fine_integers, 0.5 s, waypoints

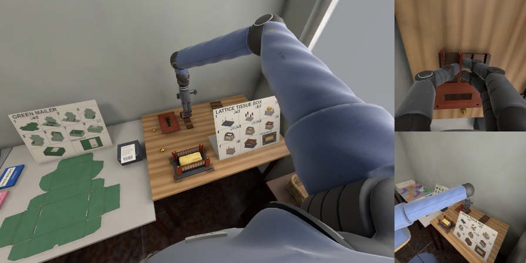R 904 -219 904, -7 0 -100, -100 2 7, 0, tips 0 -11 176, 15 11 177, -15 10 178. Base. Head -19 48. Camera 134 -32 1587, 63 -22 -75, -33 -94 0
90379,-21855,90393,21640,-22079,-765,0,0,-1138,17595,1517,1063,17741,-1517,1014,17765,0,0,0,-3374,8359

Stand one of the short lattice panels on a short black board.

77161,-15973,95567,14616,-27431,-968,0,0,622,16754,1517,-327,17142,-1517,-371,17190,4,2,0,-3370,8358
